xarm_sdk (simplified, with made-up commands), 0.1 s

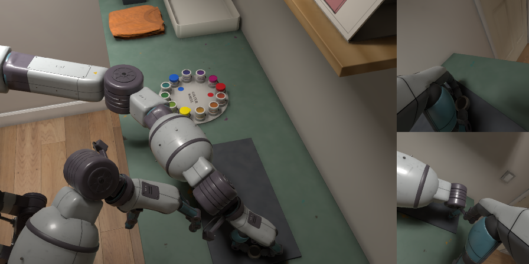R 679 -306 228, 0 0 -100, 100 0 0, 119, tips 21 -14 152, 30 130 154, 6 130 155. L 921 -283 6, 2 0 -100, -97 26 -2, 16, tips 24 -33 132, 26 -83 134, 9 -55 79. Base. Camera 732 -805 1088, 4 67 -74, 100 -6 0
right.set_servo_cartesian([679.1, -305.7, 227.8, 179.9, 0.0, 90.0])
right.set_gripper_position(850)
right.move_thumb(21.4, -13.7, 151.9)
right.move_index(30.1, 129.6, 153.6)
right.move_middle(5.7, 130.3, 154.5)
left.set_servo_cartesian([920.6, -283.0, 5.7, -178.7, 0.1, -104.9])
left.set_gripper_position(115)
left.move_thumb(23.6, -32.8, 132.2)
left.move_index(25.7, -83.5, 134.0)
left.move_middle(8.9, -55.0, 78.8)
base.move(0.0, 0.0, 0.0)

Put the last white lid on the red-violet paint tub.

right.set_servo_cartesian([680.5, -306.1, 226.7, 180.0, 0.0, 90.0])
right.move_thumb(21.2, -13.5, 151.9)
right.move_index(30.2, 129.6, 153.9)
left.set_servo_cartesian([921.6, -282.5, 12.7, -178.8, 0.3, -104.8])
left.set_gripper_position(8)
left.move_thumb(24.9, -43.7, 129.1)
left.move_index(27.2, -72.3, 130.8)
left.move_middle(8.9, -55.1, 78.6)
base.move(0.1, -0.1, 0.0)
